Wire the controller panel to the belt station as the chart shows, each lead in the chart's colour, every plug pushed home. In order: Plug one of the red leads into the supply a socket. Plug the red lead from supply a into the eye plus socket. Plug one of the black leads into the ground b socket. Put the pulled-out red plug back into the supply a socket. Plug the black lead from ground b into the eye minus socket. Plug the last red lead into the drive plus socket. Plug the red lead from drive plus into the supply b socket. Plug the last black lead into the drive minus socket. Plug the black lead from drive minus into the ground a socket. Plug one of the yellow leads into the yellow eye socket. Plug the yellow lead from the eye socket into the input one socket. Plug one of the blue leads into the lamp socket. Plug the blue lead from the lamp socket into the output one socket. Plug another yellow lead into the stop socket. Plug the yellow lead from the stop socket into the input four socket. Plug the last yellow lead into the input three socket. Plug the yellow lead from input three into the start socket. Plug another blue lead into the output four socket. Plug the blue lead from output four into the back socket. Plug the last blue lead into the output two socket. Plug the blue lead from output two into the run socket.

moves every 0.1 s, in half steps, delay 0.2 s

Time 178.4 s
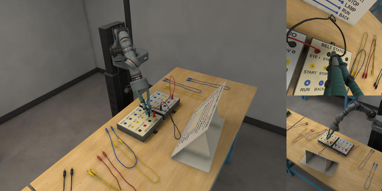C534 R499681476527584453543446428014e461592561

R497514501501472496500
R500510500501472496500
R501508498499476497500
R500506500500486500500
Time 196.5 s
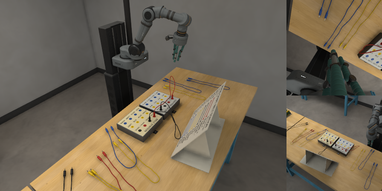C534 R552651592487598518558522422024e508572602

B500470500
B500466500
B501461500
B501456501
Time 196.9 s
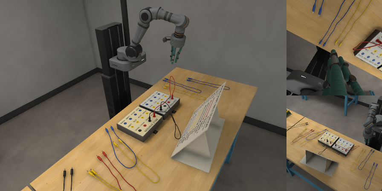C534 R546651583487598518558522422024e500572591

B500452501
B501448500
B501444500
B500440500
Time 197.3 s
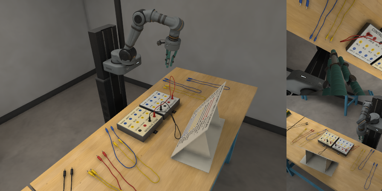C534 R534651567487598518558522422024e488572574

B501437500
B501435500
B501432501
B501431501
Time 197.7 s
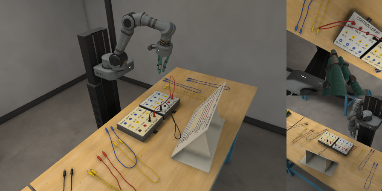C534 R520651548487598518558522422024e476572558

B500429500
B501428500
B501427500
B500426500
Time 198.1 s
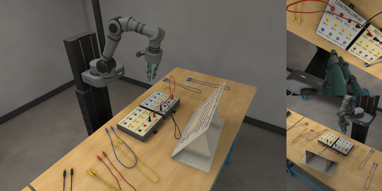C534 R502651523487598518558522422024e458572534

B501426500
B501427501
B501430501
B501431500
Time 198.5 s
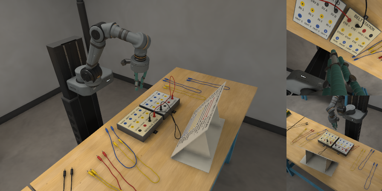C534 R482651497487598518558522422024e439572507

B500432500
B501434500
B501437501
B500441501
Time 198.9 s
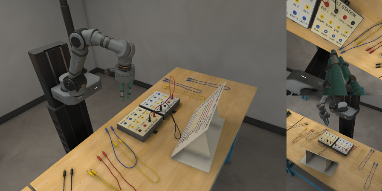C534 R464651473487598518558522422024e420572483

B500444500
B501447500
B501451500
B500456500
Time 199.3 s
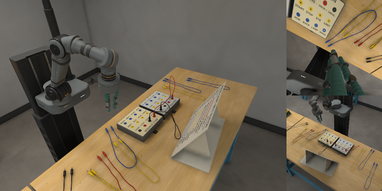C534 R447651449487598518558522422024e401571457

B500461500
B500466500
B500470500
B500475500
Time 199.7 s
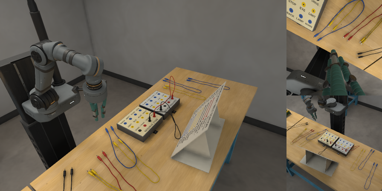C534 R436651434487598518558522422024e391572443

B501481500
B501487500
B499493501
hold
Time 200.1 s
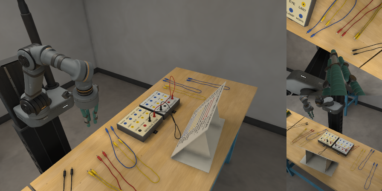C534 R430651425487598518558522422024e385571435

hold
hold
hold
hold
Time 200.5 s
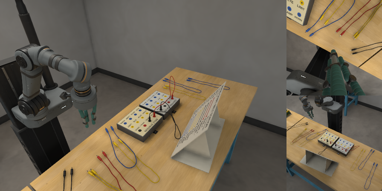C534 R429651425487598518559522422024e385571435

hold
hold
R513500492
R526500479502500501500
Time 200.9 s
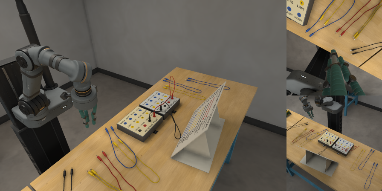C534 R429651425487598518559522422024e385572435

R545504465503500502500
R557512456505500503500
R553532458504500505500
R542554468505500503500
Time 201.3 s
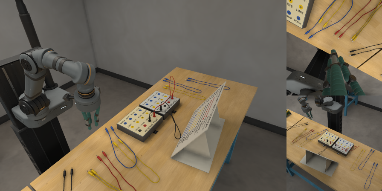C534 R435651421486597519559523422024e392575432

R529576478505502503500
R517592485503502502500
R515600488503500502500
R514598490504500501500
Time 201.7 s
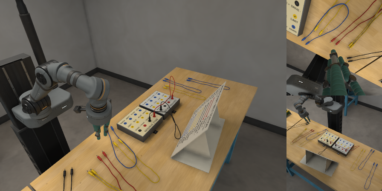C534 R444662414482596523557529423024e405587424

R513594492504502501500
R510586492503502502500
R509564494502500501500
R506542494
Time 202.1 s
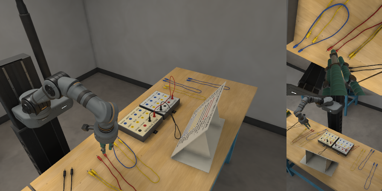C534 R447686411479594528555534424024e414600418

R502520497
hold
hold
R502500501500500500500
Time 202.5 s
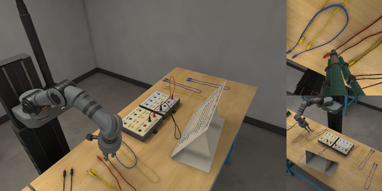C534 R448694410479594528555535425024e415604417

hold
hold
R494504506502500501500
R487508516505500503500
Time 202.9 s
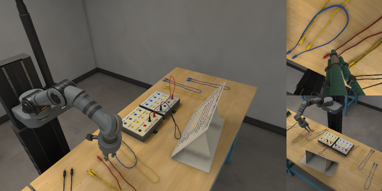C534 R448694411479594528556535425024e415604417

R482512524508500505500
R478516531510500507500
R474518533510500507500
R475518531510500507500
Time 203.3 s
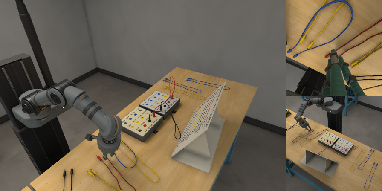C534 R445696414476592532554540426024e415604417

R481518526508500505500
R485520519507498504500
R492518512
R497516505
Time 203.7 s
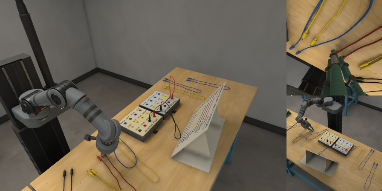C534 R440699420473589538553546429024e416605417

R499512502
R500510500
R500508500
hold
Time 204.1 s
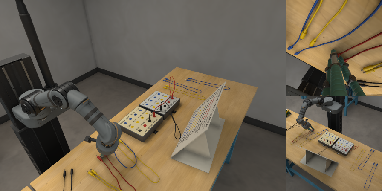C534 R439702422472588539553548430024e416607417

hold
R500508500500500500476
hold
hold
hold
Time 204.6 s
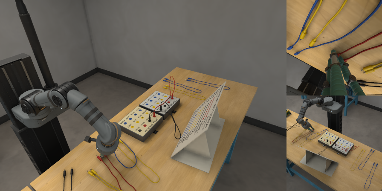C534 R439702422472588538553548430022e416607417

hold
hold
hold
hold
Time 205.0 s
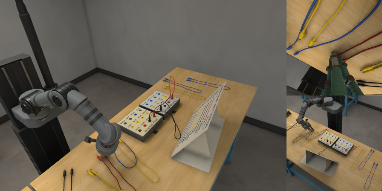C534 R439703421472588538553548430015e416607417

hold
hold
R502496504495500497500
R501486506488498492500
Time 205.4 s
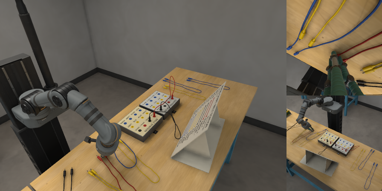C534 R439703421472588539553548430014e416607417

R501468506481496485500
R505454508475494479500
R516446520472492477500
R529446533472492477500
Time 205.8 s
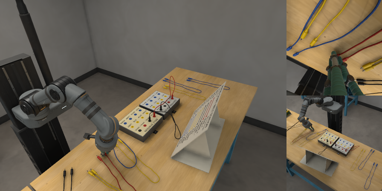C534 R440698422479594528558535426014e410594424

R543448544472494477500e459446566
R548448551474494478500
R548446551473492475500
R550448552473492475500
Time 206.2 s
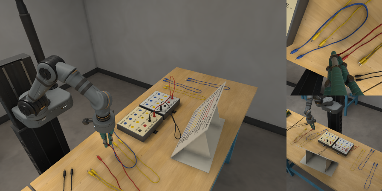C534 R447687430495600506565507425014e401580438

R550448552473494475500
R553448551474494474500
R551450550474494474500
R550452552474494474500
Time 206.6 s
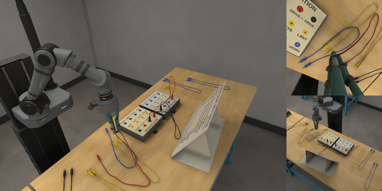C534 R458675441515598485568479430014e395574451

R555464555474492474500
R558478554474492474500
R563492558474494471500
R563502560475494469500
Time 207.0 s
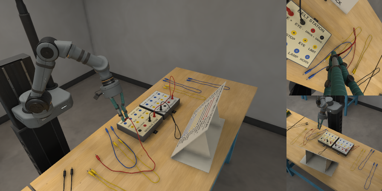C534 R469666452535588469565453440014e395573463

R562514559476494470500
R554526552476492470500
R540546533475492469500
R523562515477492469500
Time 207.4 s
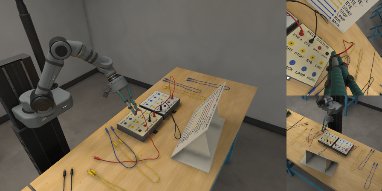C534 R481667463551574457557433452014e401577473

R514564500483494475500e525580535
R512558489489496481500
R513542484492498490500
R512524486
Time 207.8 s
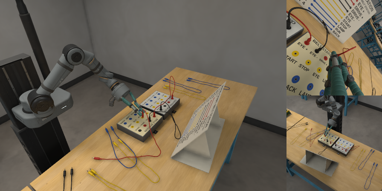C534 R488680468569552449541414469014e410596486

R507512490500500500500
hold
hold
hold
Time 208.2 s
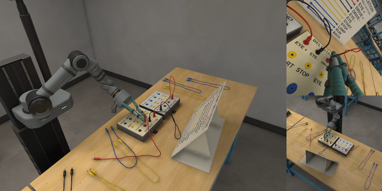C534 R491684466571548448539412471014e412599486

hold
R497504498499500504500
R494510498500500507500
R497510498
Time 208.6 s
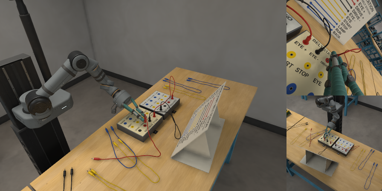C534 R490684466571549449539413471014e412599486

R499508497
R500508500
R500510500
R500510500
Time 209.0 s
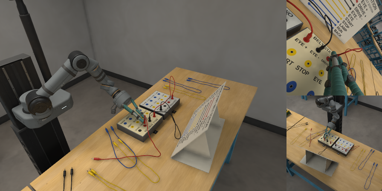C534 R490686466569551448541414471014e412600486

R500508500
R500506500
R500506500501500503500
hold
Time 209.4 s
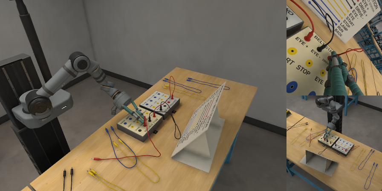C534 R490688466570550448541413471014e413601486

hold
R498504499510500514500
R498506499519500526500
R499504497521500530500
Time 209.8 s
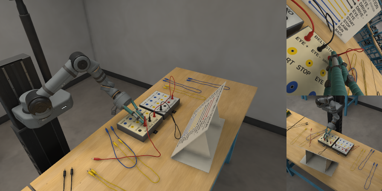C534 R490688466569552449542414470014e413599485

R498502499521500530500
R498502499521502530500
R500504500519500526500
R500512500
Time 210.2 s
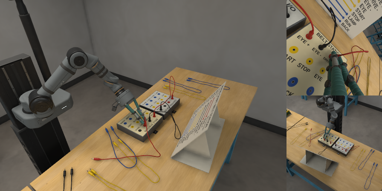C534 R490688466554574459560432457014e415590478

R497518501498500499500
R496522502
R497524501499500502500
R501520498502500504500
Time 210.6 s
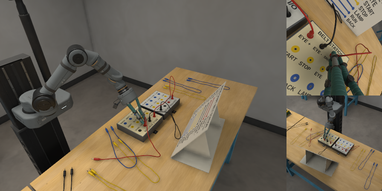C534 R490689466550578462563437454014e416589477

R501514498
R501508498
R500500500
R500498500
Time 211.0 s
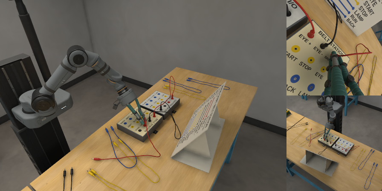C534 R490689466550578463564438454014e416589477

R500496500
hold
hold
hold
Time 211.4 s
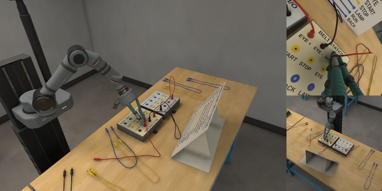C534 R490689466548579463565439454014e416589477

hold
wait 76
R498496499500500500510
hold
hold
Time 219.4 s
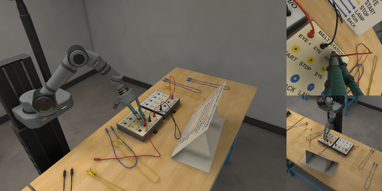C534 R490689466548580463565440454016e416589477

hold
R499498502
R495490504
R491476506
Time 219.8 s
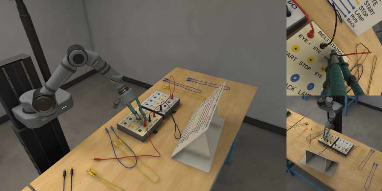C534 R490689466548579463565439454024e416588477

R487460508
R483448508498498503500
R480442506496496509500
R477436502494496517500
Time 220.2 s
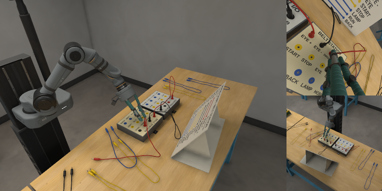C534 R487680467548580463565440455024e411583477

R472430499490494527500
R468432494488494533500
R465436487488494537500
R459448471488494537500
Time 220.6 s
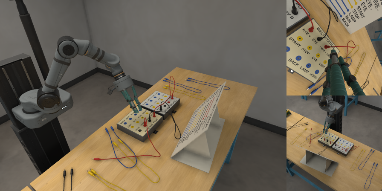C534 R482667467538584461575448460024e407577477

R452466449490494537500
R443484430490494537500
R440496416493496536500
R443510415498498532500
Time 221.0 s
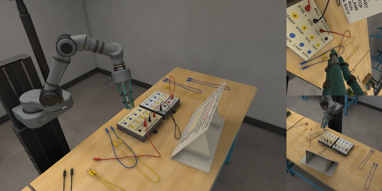C534 R472658460516589456589468468024e406575476

R448528418505498529500
R454548424511496527500
R460564429520496525500
R464572434525496524500
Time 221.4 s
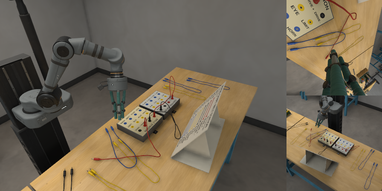C534 R459663440495591459595493471024e408576465

R468572436529496521500
R470570440530494520500
R472564444531492518500
R473558449532492516500
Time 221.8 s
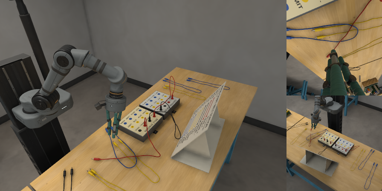C534 R452677428481595476596513474024e412581454

R476554453531492515500
R480548458526492515500
R485534469518494509500
R492520483511496505500
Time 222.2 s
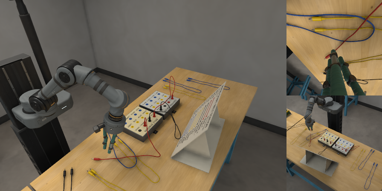C534 R447690417469595498594530485024e419592438

R496506495
hold
R500500500
hold
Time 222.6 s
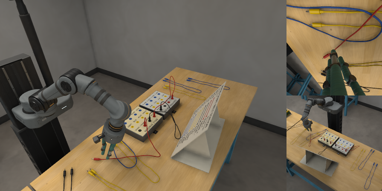C534 R445693414466594504593535490024e422599431

R494502501499500502500
R483506504499498504500
R472512503501498510500
R462518504501500513500
